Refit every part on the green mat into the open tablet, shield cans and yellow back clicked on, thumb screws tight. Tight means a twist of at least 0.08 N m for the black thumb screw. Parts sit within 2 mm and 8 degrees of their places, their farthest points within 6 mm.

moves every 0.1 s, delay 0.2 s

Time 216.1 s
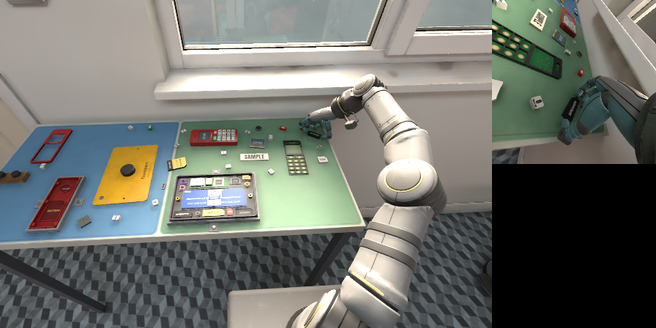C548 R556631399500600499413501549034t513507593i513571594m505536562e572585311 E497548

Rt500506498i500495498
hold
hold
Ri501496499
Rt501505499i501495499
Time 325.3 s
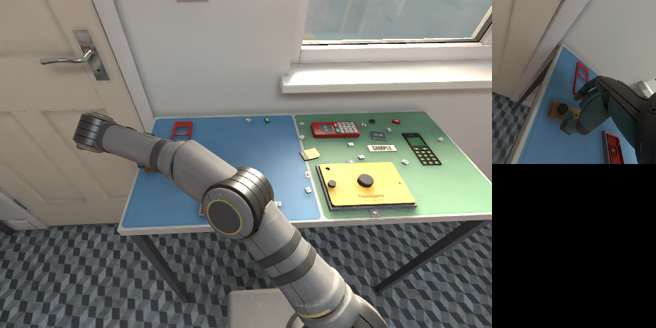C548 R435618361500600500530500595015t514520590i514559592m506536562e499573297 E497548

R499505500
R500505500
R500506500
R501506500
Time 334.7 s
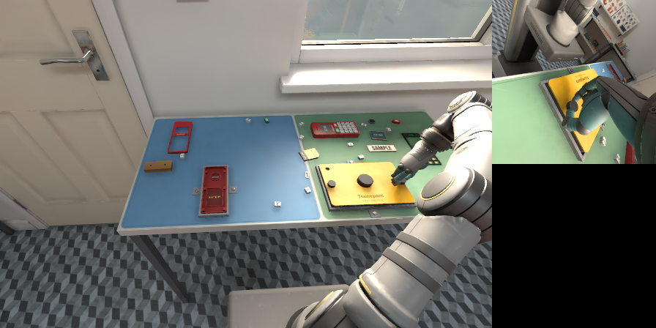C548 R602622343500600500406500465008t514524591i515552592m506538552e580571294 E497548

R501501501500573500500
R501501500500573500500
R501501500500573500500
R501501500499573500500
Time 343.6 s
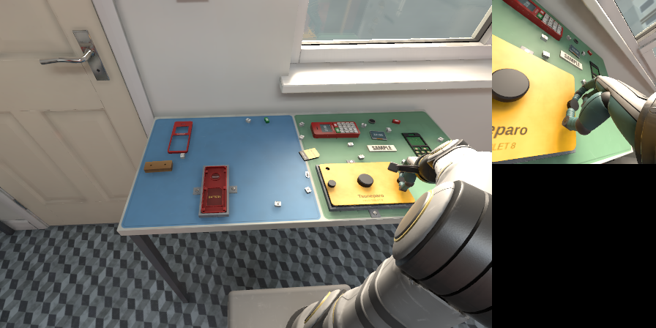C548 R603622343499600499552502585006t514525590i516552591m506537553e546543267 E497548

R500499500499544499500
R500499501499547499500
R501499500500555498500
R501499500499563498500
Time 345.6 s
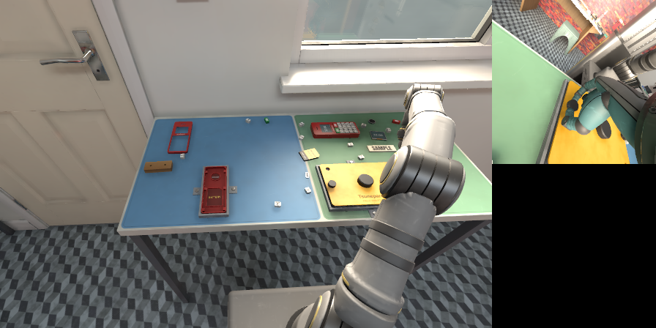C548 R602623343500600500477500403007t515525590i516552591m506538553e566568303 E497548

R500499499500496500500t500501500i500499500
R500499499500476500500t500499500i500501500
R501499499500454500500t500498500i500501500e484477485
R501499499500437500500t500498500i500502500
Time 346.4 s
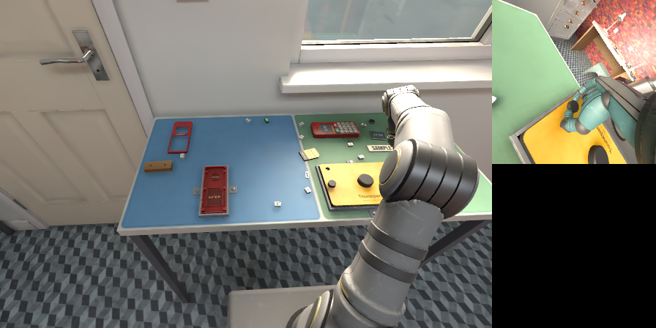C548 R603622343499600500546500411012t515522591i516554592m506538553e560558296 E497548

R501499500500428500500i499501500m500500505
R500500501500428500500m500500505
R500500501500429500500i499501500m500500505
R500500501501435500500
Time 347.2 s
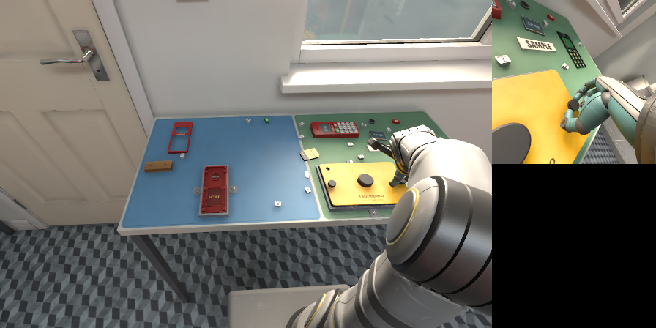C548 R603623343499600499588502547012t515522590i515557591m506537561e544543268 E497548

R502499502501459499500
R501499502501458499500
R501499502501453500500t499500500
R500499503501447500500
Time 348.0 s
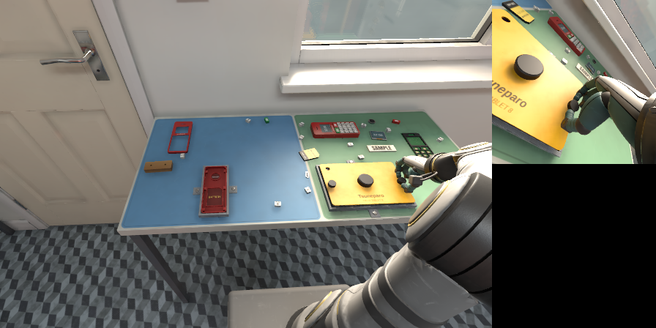C548 R603622344500600499497501600012t514523590i515557591m505537562e551545270 E497548

R499500501500427501500
R499501500500427501500
R499501500500428500500
R499501499500428500500
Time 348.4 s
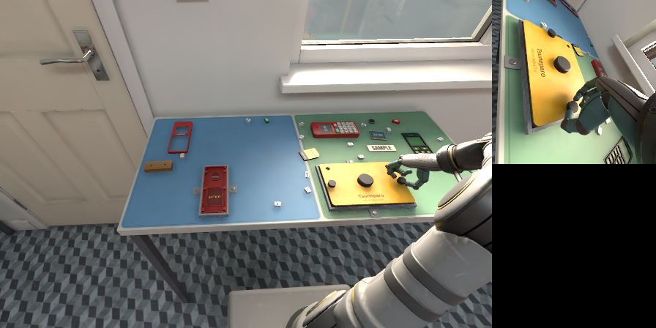C548 R603622344500600500424500565012t514522591i515557591m505537562e567552278 E497548

R499500499500428500500
R499500500499429500500
R499500500499447500500
R499500501499469499500
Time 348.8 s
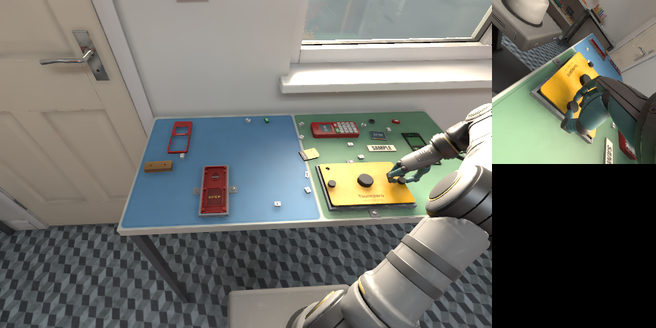C548 R602622344499600501401499488012t514522591i515557591m505537562e577565289 E497548

hold
hold
hold
hold
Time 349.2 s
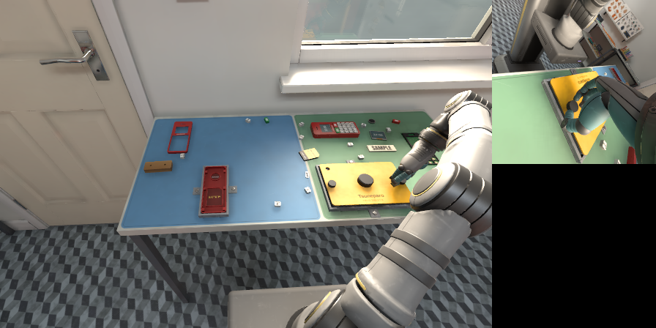C548 R602622344500600500412500452012t514522591i515557591m505537562e578571296 E497548

R500500500t501505500i500496500
R500500500500501500500
Rt500499500i500495500
R500500500500505500500i501495500
R500500500500524500500t500500499i500499499
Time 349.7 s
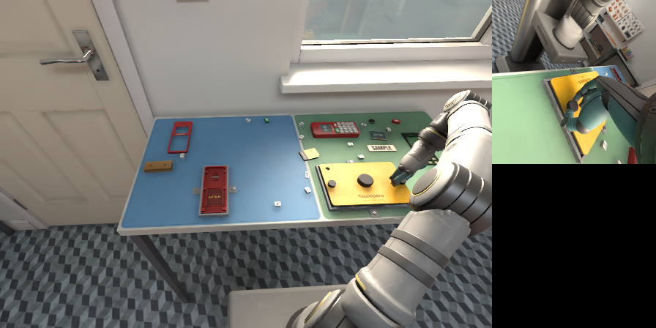C548 R602622344500600500412500452009t515524591i515555591m505537562e578571296 E497548

R501500500500546500500t501505498i501496498m500500499
R501500501500562500500t501509497i501493496m501500497
R501499501500569500500t501509496i501492496
R501499501500572500500t501510497i501491496m500500497
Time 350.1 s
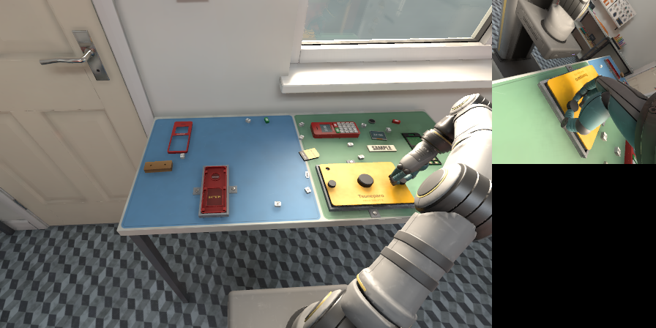C548 R602622344500600500404500473009t514523590i515552591m505537562e578568293 E497548

R501499501500573500500m500500497
R501499500500573500500
R501499500500572500500m500500497
R501499499501572500500
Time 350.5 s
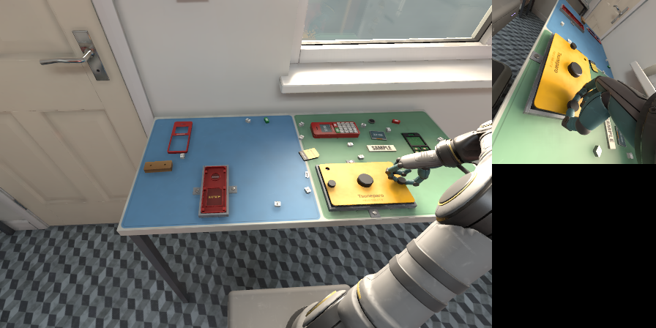C548 R603623344500600499414501551007t514525590i515551591m505537558e572556281 E497548

R502499499501571500500
R501499499500567500500t502510496m500500498
R501500498500562500500
R501500499500555499500
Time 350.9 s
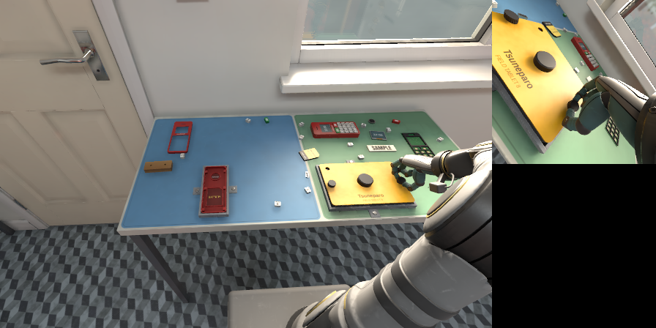C548 R603622344500600499471501596007t514525590i515552591m505537555e556546272 E497548

R501499500500548499500
R500499500500542499500
R500499500501540500500t501508496m500501499
R500500501501541500500
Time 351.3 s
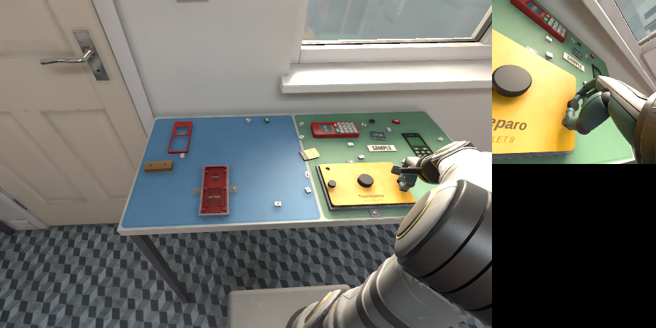C548 R603623343499600499546502589006t515526590i515552591m505537554e546543267 E497548

R500500500500544499500
R501499500499547499500
R501499500499554498500
R501499500499562498500
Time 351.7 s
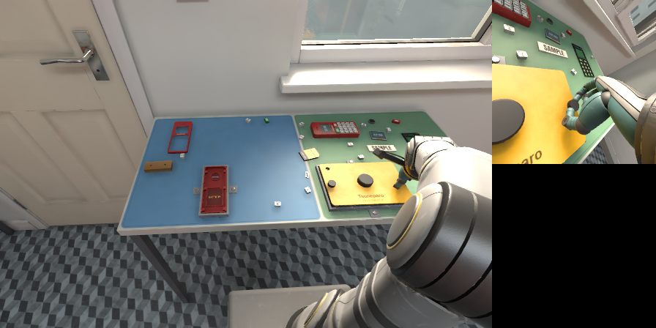C548 R603623343498600500582502558007t515526590i515552591m505538553e544543267 E497548

R501499500500568498500
R501499500500572498500
R500499500500573499500
R499499500499573499500e527529550
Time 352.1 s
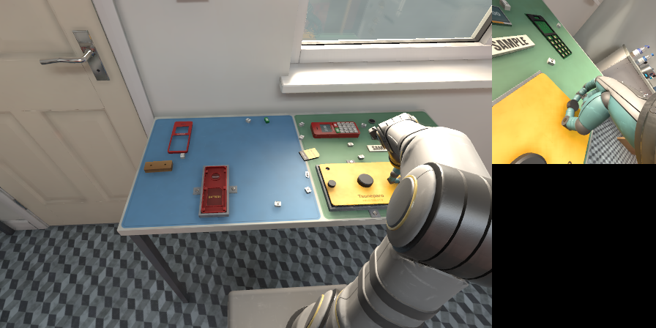C548 R603623343499600500600501495007t515525590i515552591m505538553e548545275 E497548

R499499500499572500500
R499499500499572500500
R499499500500572501500
R499499501500572501500
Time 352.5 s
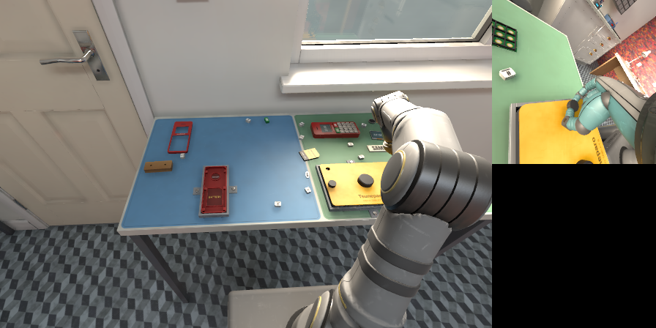C548 R603622343500600500563500422007t515525590i515552591m505538553e556554291 E497548

R500499501500556501500
R500499500499533501500
hold
hold
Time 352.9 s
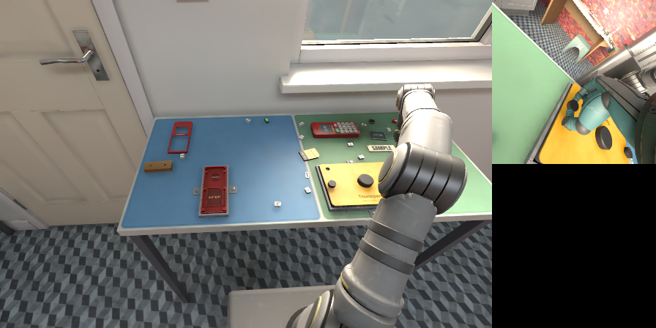C548 R602623343500600500488500401007t515525590i515552591m505538553e564566302 E497548

hold
Rt500508497
R500499500501496500500t500504498i501496498
R501499499501476500500t500499500i500501500e493488492
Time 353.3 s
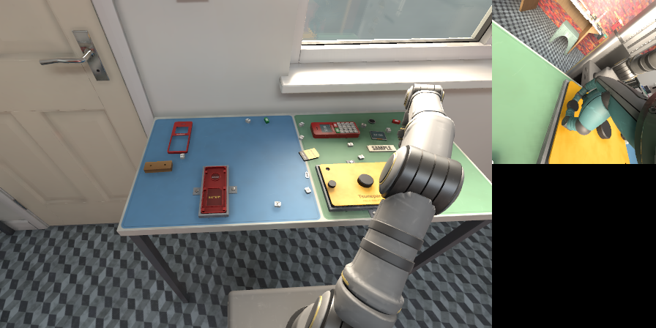C548 R602623343499600499477499403007t515525590i515551591m505538553e566568303 E497548

R501499499501454500500
R501499499500437500500t500498500i500501500
R501499500500430500500t500498500i500502500
R500499500500428500500t499498500
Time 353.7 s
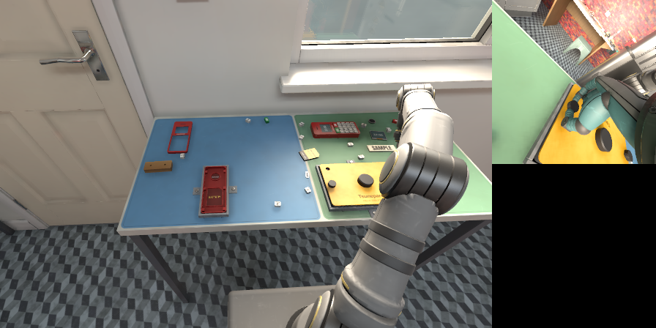C548 R603622343499600500507500400009t515524591i515553592m505538553e564565301 E497548

R500499500500427500500
R500499500500427500500
R501500500500427500500
R501500500501428500500t500501500i500502500m500499504
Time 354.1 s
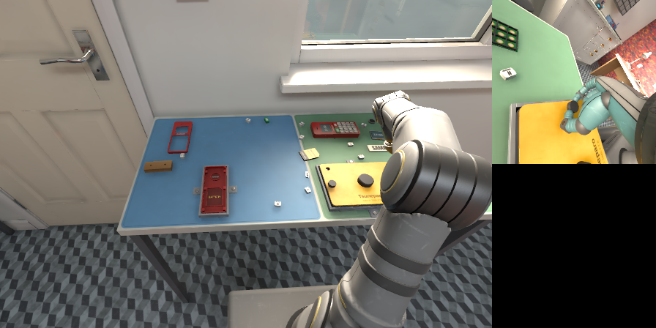C548 R603622343499600500578501438013t514521591i515555592m505538553e555552290 E497548

R500500501501429500500m500499505
R500500501501436500500
R500499501501444500500
R500499501501451500500m500500502
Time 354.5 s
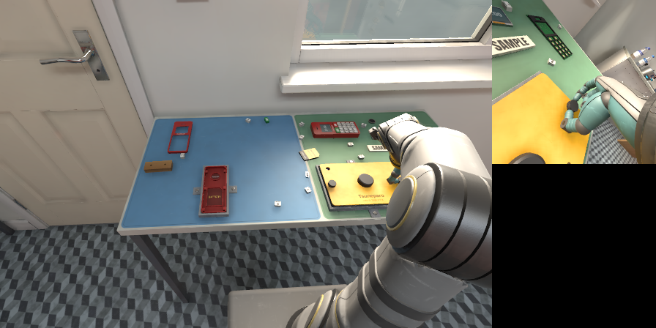C548 R603622343499600499599501517012t514522591i515557592m505537557e547545273 E497548

R501499501501455500500m500500503
R502499501501458499500m500500504
R502499502500459499500
R501499502500458499500
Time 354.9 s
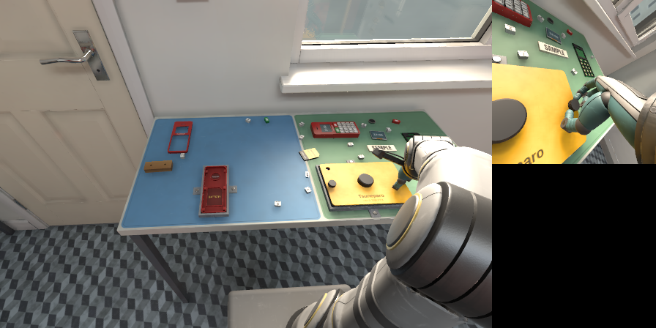C548 R603623343498600499574502567012t514522591i515557592m505537560e544543266 E497548

R500499502501453500500m500500501
R500499503502448500500
R500499504502441500500
R500499504502434500500e542513520
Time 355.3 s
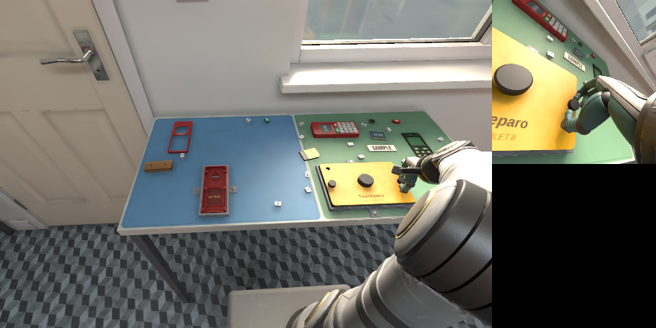C548 R603622343499600498533502594012t514522591i515557592m505537562e546544267 E497548

R499499502501430500500e549519522
R499499501501428501500
R499500500501428501500
R499501500500428501500
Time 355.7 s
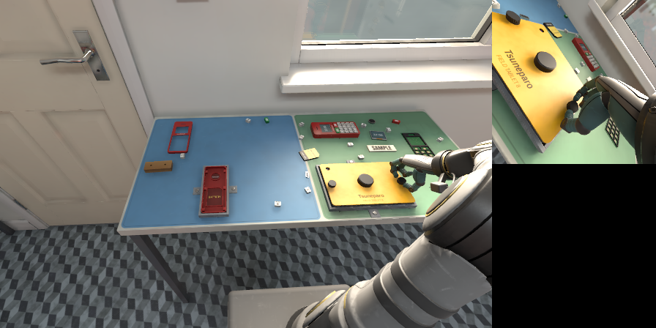C548 R603622344500600499459501591012t515522591i515557592m505537562e558547273 E497548

R500501499500428500500
R499501499500428500500
R499500499500428500500
R499500499500429500500
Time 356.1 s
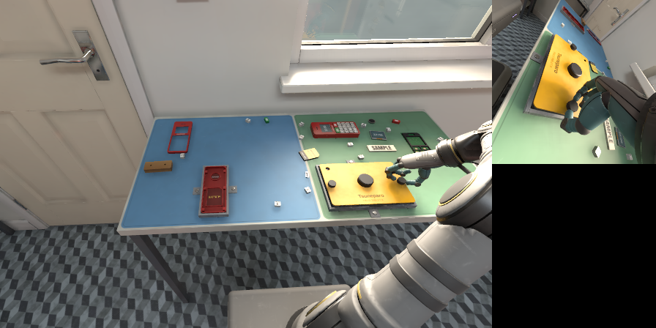C548 R603622344500600500405500531012t515522591i515557592m505537562e573558283 E497548

R499499500499445500500
R499499500499467500500
hold
hold
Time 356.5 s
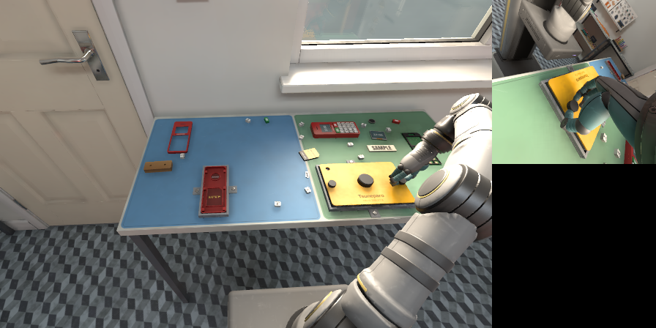C548 R602622343500600500409500458012t514522591i515557592m505537562e578570294 E497548

hold
hold
Rt500504500i500496500
R500501501t500505500i500495500
R500501500500501500500t500502500i500495500
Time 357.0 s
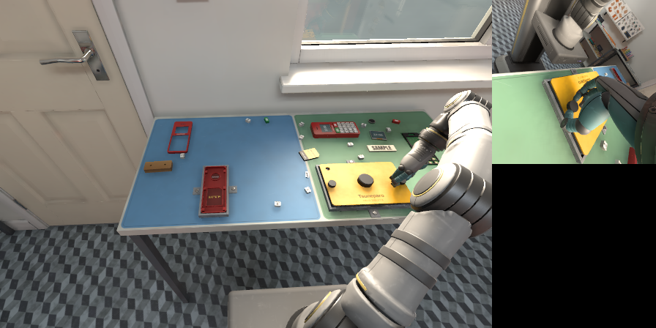C548 R602622343500600500412500452012t514522591i515557592m505537562e578571296 E497548

R499501500500505500500t500499500i501495500
R500500500500524500500t500502498i501497498
R500500501500546500500t501507497i501494497m500500497
R501500501500562500500t501511495i501492495
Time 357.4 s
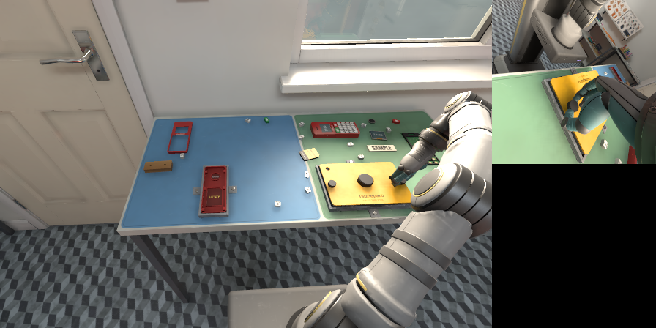C548 R602622344500600500411500455009t514523591i515552592m505537562e578571296 E497548

R501499501500570500500t501509497
R501499501500572500500t502510496i502491496m500500497
R501499501500572500500
R501499500500572500500t501510496m500500497
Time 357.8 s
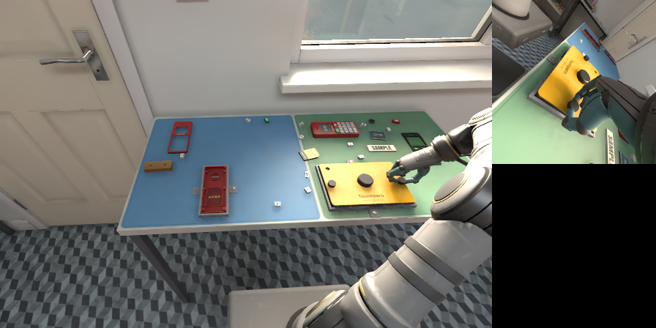C548 R602623344500600500403500522007t514525590i515551591m505537559e577563287 E497548

R501499500500572500500m500500497
R501499499500572500500
R501500499500571500500
R501500499500567500500t502510496m500501498
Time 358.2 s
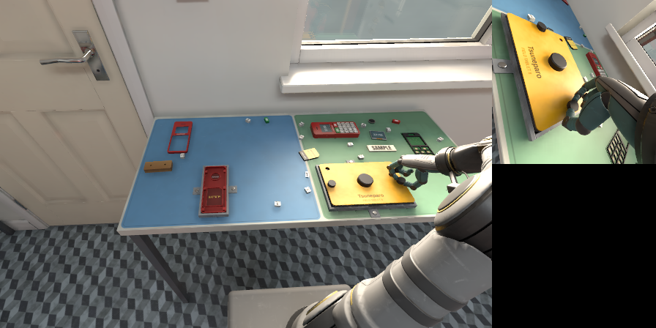C548 R603623344500600499452501587006t514525590i516551591m505537555e565550276 E497548

R501500498500562499500
R501500499500555499500
R501500500500548499500
R500499500501543499500
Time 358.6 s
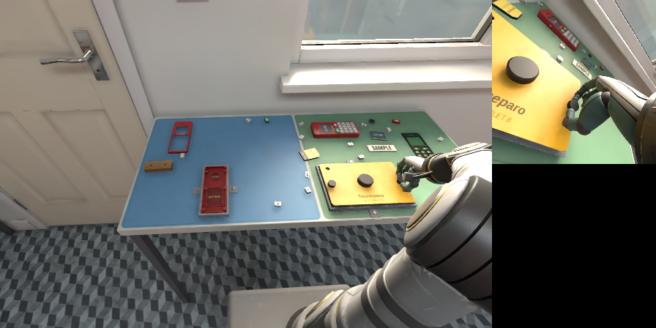C548 R603623343499600499526502596007t514525590i516552591m505538553e550544269 E497548

R500499500501540499500
R500500501500541500500
R500500500500544500500
R501499500500547499500
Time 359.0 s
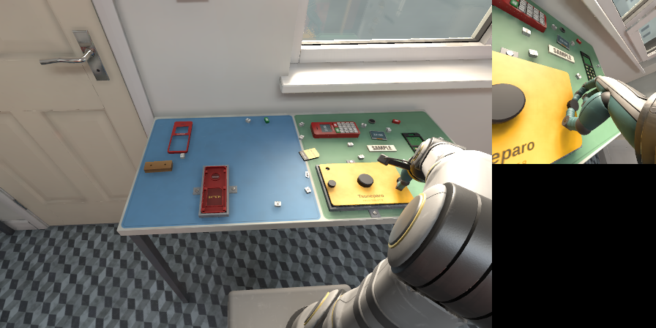C548 R603623343499600500570501572007t514526590i516552591m505538553e544543266 E497548

R501499500500554498500
R501499500499562498500
R501499500499569499500
R500499500499572499500
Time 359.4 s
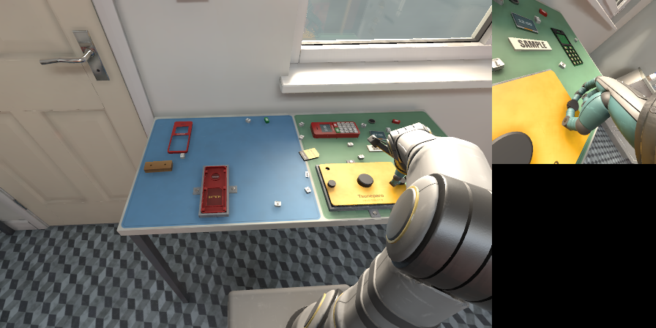C548 R603623343498600500597502524007t514525590i516552591m505538553e545544269 E497548

R500499500499572499500
R499499500499572499500
R499500500499573500500e527533547
R499500500499573500500
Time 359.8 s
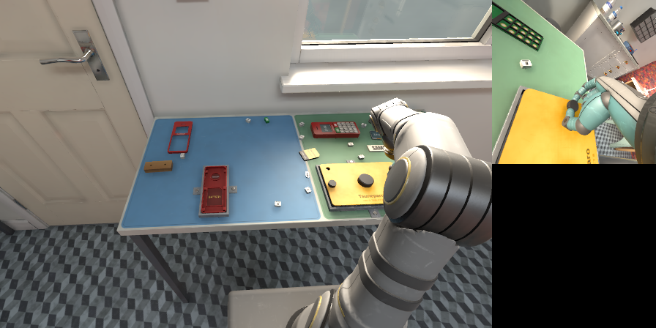C548 R603622343499600500584501446007t514525590i516551592m505538553e552549283 E497548

R499500501499573500500t503510496
R499500501499572500500
R500499501500555501500
R500499500500533501500
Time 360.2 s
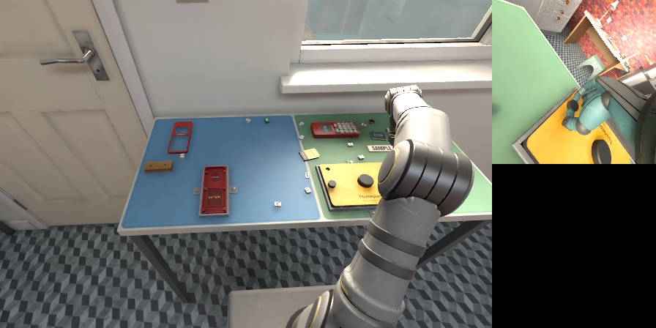C548 R602623343500600500515500401007t514525590i516551592m505538553e560560298 E497548

hold
hold
hold
hold
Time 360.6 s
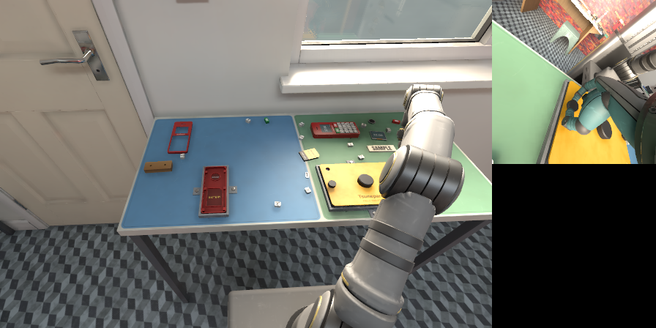C548 R602623343500600500477500403007t515525590i516551592m505538553e566567303 E497548

Rt502507497i501494497
R500499500500495500500t500502499i500498499
R501500500500476500500t500499500i500501500
R501500499500454500500t500498500i500501500e484477485
R501500499500438500500t500498500i500502500
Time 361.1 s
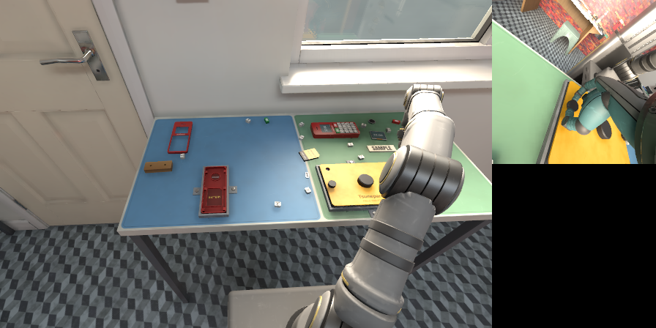C548 R602623343500600500479500402008t515525591i516552592m505538553e566567303 E497548

R501499499500431500500t500497500i500502500
R500499500500428500500t499497500
R500499500500427500500
R500499501500428500500t499500500i499502500m500499503
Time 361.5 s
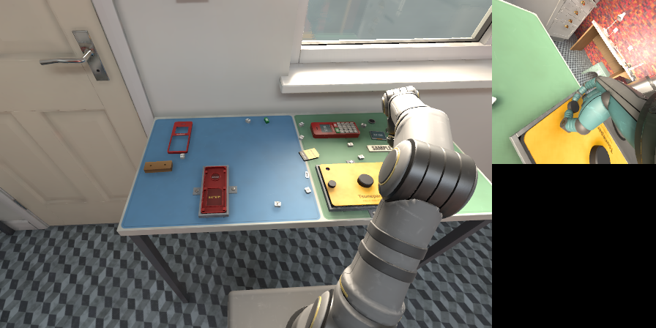C548 R603623343500600500546500411012t515521591i516555592m505538553e559559297 E497548

R501499501500428500500t500502500m500500505
R500500501500428500500m500500505
R500500501500429500500m500500505
R500500501500436500500m500499504
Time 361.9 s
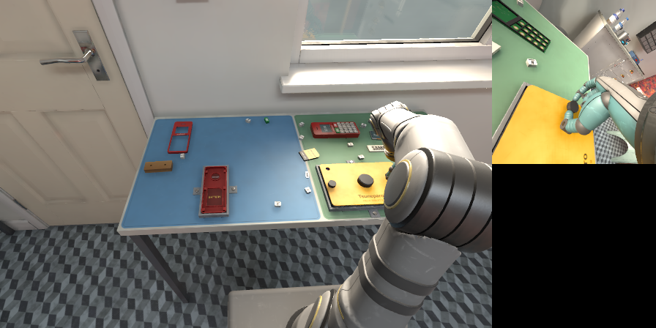C548 R603623343499600500597501475013t514521591i515557592m505537557e551548282 E497548

R500499501501444500500
R500499501501450500500m500500502
R501499501501455500500
R502499501501458500500
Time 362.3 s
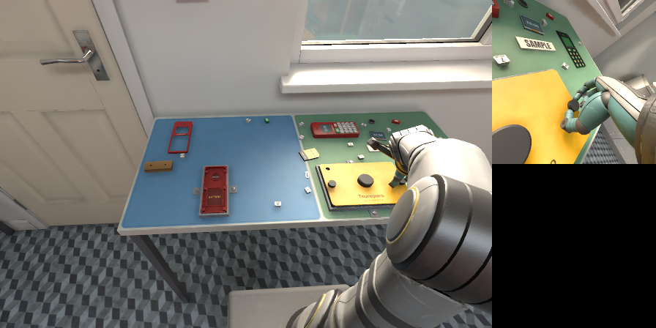C548 R603623343499600499589502546012t514522591i515557592m505536561e545544269 E497548

R502499501501460499500
R501499502501458499500
R501499502501454500500
R500499503501448500500
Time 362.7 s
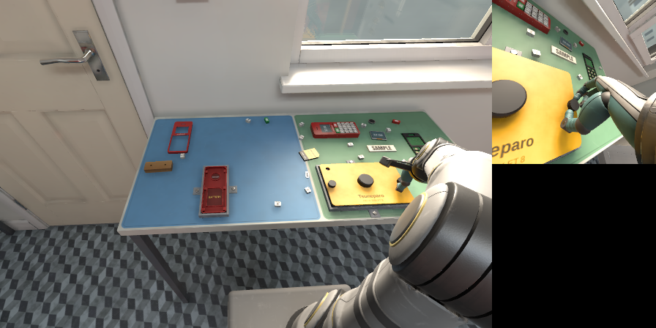C548 R603623343499600499557501582012t514522591i515557592m505537562e544543266 E497548

R500499503501442500500
R499499503502435500500e541513519
R499499503502431500500
R500499501501428501500
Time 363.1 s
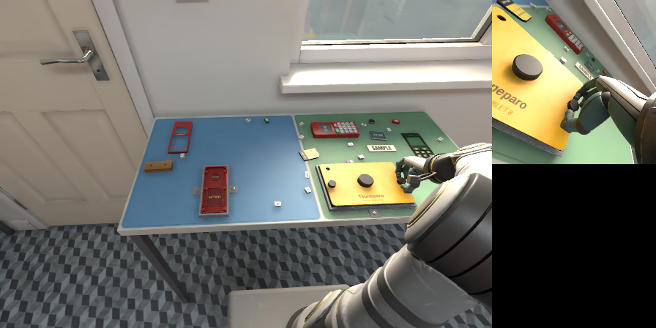C548 R603623343500600499501501600012t514522591i515557592m505537562e551545270 E497548

R499500501501428501500i499500499
R499501500500428500500
R499501500500428500500t499500500
R499500499500429500500
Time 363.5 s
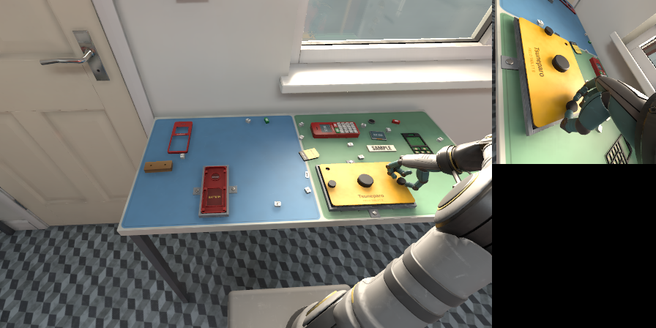C548 R603622344500600500427500568012t515522591i514557592m505537562e566552278 E497548

R499500499500445501500
R499500499499468501500
hold
hold
